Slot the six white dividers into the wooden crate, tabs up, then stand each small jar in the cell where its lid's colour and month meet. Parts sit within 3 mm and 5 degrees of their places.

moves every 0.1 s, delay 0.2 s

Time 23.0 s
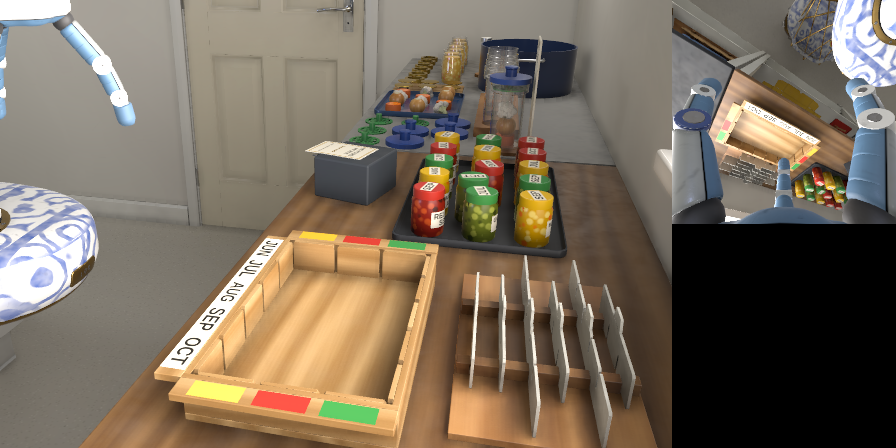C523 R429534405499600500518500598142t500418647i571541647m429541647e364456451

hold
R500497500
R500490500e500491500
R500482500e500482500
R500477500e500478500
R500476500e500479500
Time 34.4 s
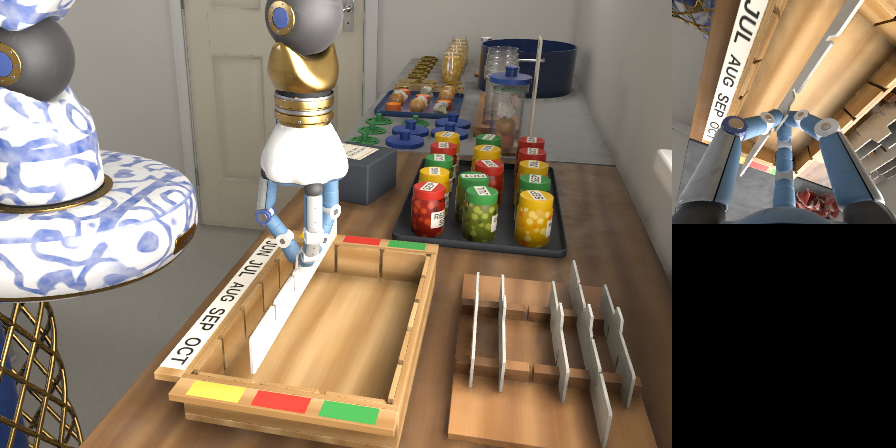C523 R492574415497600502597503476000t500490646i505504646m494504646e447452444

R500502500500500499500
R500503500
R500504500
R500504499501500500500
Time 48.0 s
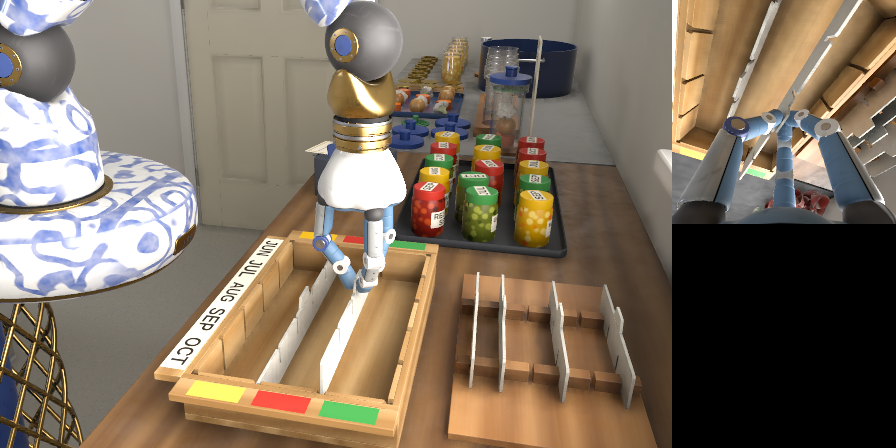C523 R508581412500600498597500477000t500490647i506504646m495504646e459459444

R500505499
R500505500
R500505500
R500505500
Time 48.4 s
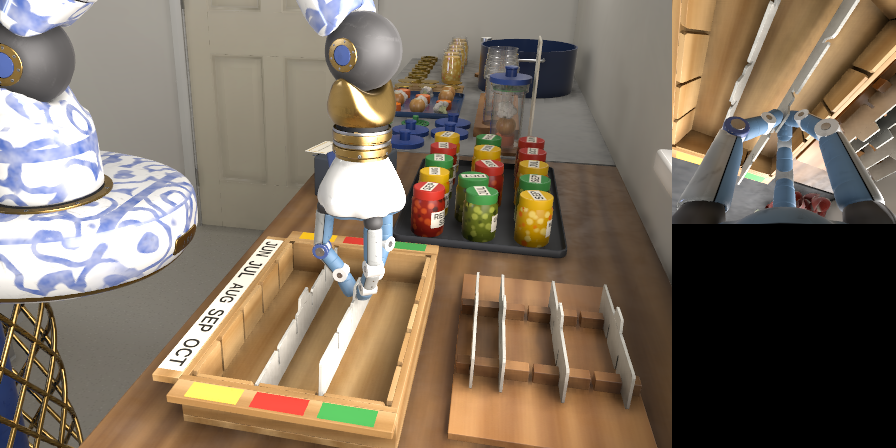C523 R507583411500600498597500477000t500490647i506504646m495504646e461461444

R500505500
R500505500
R500505500
R500505500
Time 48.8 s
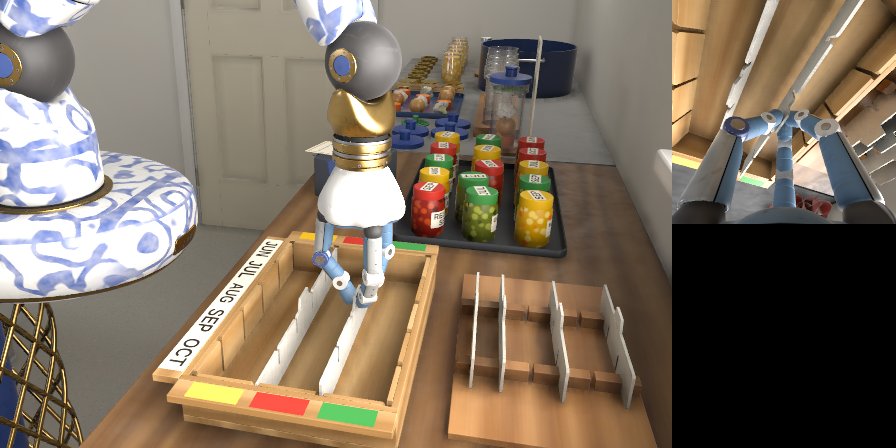C523 R507585411500600498597500477000t500490647i506504646m494504646e462462444

R500505500
R500505501
hold
R499501500
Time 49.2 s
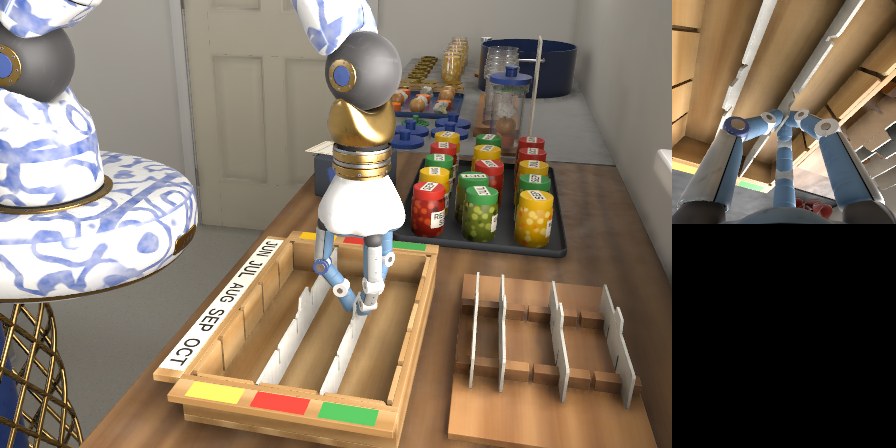C523 R508587411500600498597500477000t500490647i505504646m494504646e463463443

hold
hold
R500500500
hold
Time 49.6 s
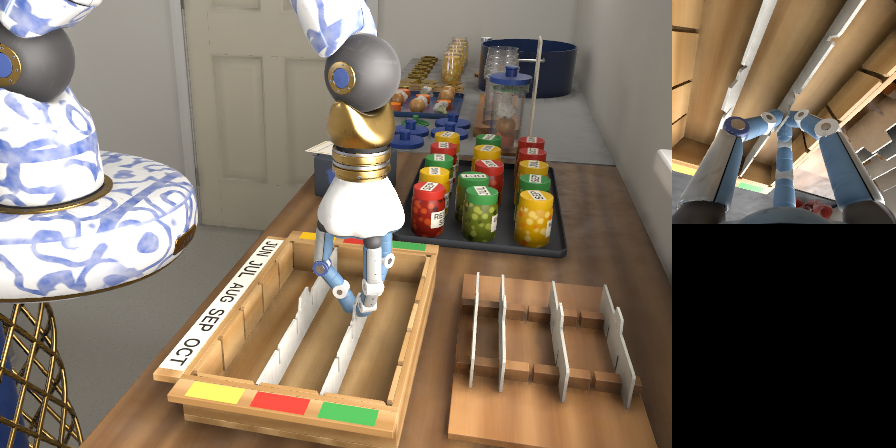C523 R507588411500600498597500477000t500491647i505504646m494504646e464463443

hold
hold
Rt500511495i489493493m511493493
Rt500504499i496497498m504497498
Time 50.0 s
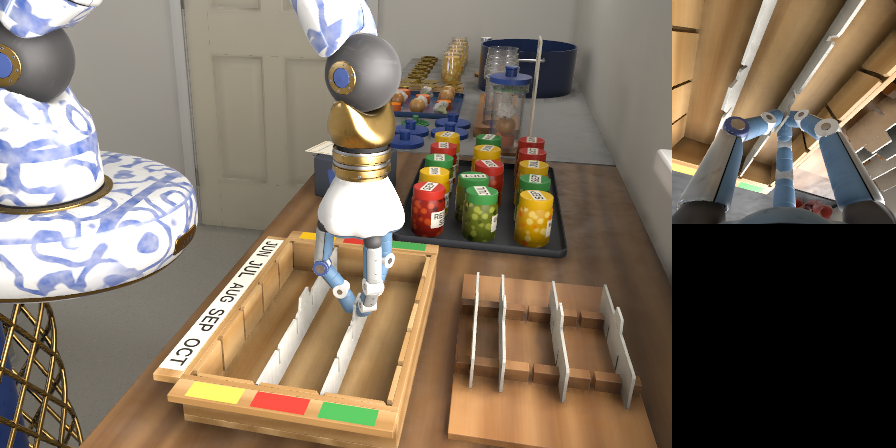C523 R508588411500600498597500477000t500491647i505504646m494504646e464463443

Rt500499500i501500500m499500500
Ri502500500m498500500
Rt500498499i502501499m498501499
Rt500498499
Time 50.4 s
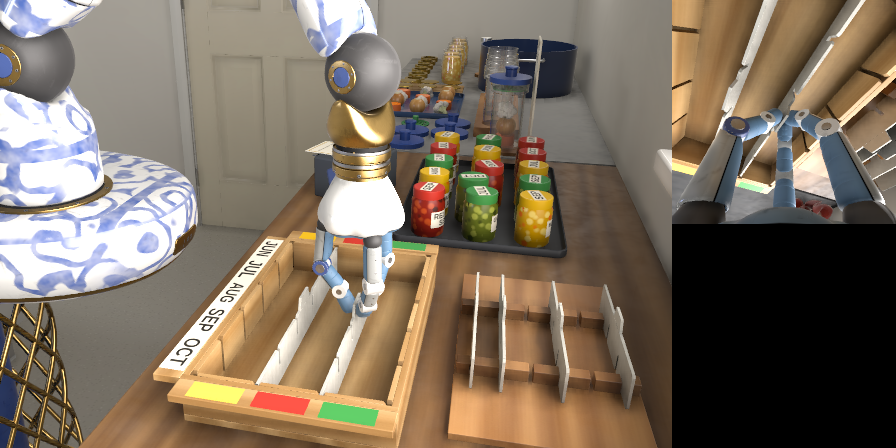C523 R507588411500600498597500477003t500489647i507505647m493505647e464463443

Rt500495500i506503500m495503500
Rt500494500i507503501m493503501
Rt500497500
hold
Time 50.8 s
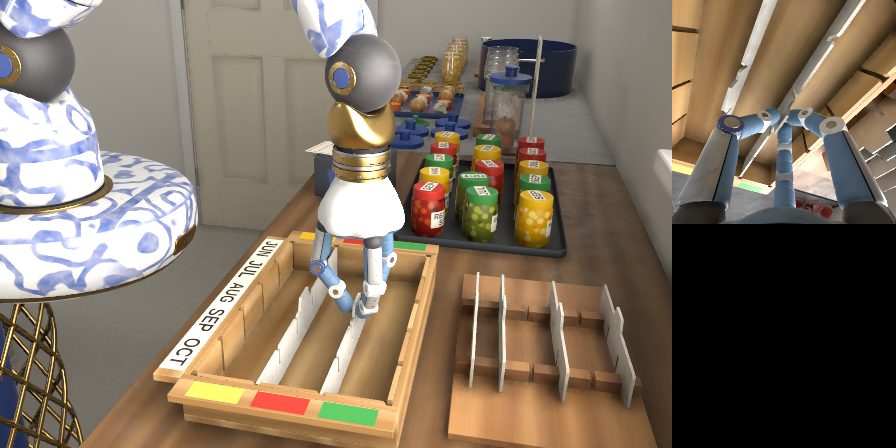C523 R507588411500600498597500477011t500485647i510507646m490507646e464463443

R500498500
R500490500
R501481500
R505477500
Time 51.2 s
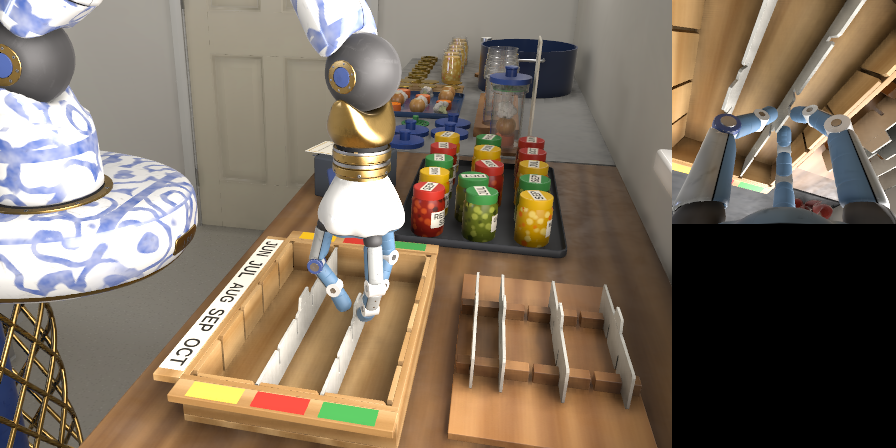C523 R507587411500600498597500477018t500483647i515509647m485509647e464463443

R512478500
R523482500
R533487500
R543494500501499500500
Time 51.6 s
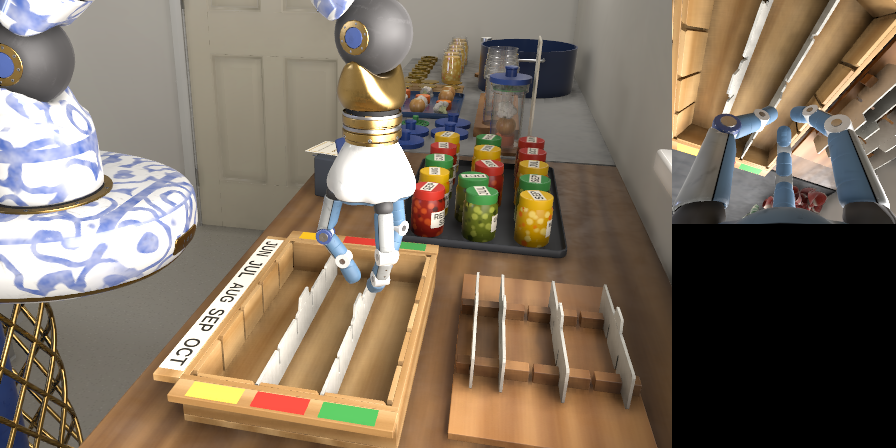C523 R511577411500600498597500477018t500483647i515509647m485509647e460460445

R549499500
R548503499
R542507500500499499500
R529511500
